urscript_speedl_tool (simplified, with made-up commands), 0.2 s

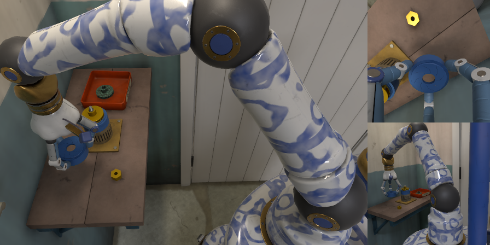R -250 548 362, 1 100 1, -91 1 -42, 60, tips 0 -37 146, 33 19 146, -33 19 146. Base. Camera 632, 0 78 62, 100 -1 0

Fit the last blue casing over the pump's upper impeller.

speedl(in_tool([-0.092, -0.082, -0.197, -0.01, -0.01, -0.16]), a=5)
rq_move(175)
set_thumb([0.000, 0.000, 0.000])
set_index([0.000, 0.000, 0.000])
set_middle([0.000, 0.000, 0.000])
set_base([0.000, 0.000, 0.00])
